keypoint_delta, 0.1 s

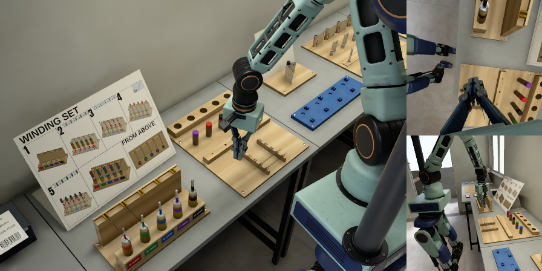R 111 921 874, -1 100 1, -91 -1 42, 0. Base. Camera 1049, 1 70 72, 100 -1 0

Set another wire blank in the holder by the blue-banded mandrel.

R477485474501499502499499496 B500500500
